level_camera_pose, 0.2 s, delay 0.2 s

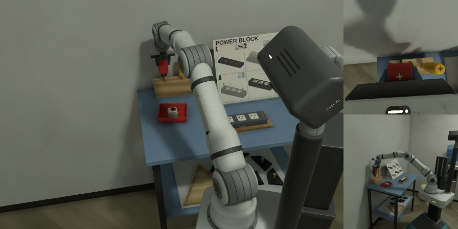R -88 788 1394, -6 91 42, 99 0 15, 42. Base. Camera 958, -4 62 78, 100 6 0
R478697599494591542599500515042 B500500500

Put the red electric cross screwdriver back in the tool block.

R478698598494591542599500515032
